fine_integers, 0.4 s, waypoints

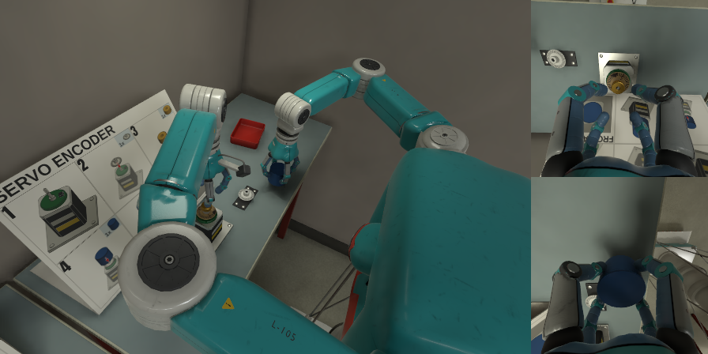R 405 -236 61, 0 0 -100, -70 72 0, 50, tips 0 -31 121, 34 0 123, 0 32 122, -30 0 122. L 495 16 158, 0 1 -100, -73 69 1, 48, tips 0 31 123, 31 0 123, 0 -31 123, -31 0 123. Base. Camera 250 383 644, 21 -69 -69, -90 -42 14
40526,-23553,6141,11789,-29103,14,5009,0,-3110,12101,3410,0,12252,0,3239,12247,-2976,0,12205,49532,1635,15791,12419,-28840,-103,4837,0,3102,12310,3074,0,12284,0,-3075,12285,-3074,0,12284,0,0,0

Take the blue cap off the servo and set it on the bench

40457,-23591,4716,11789,-29096,39,3516,0,270,10114,-1853,0,7988,0,-1930,7989,1991,0,7967,49568,1400,14371,12168,-28949,26,4857,0,3100,12314,3026,0,12360,0,-3026,12361,-3027,0,12360,9,0,-1
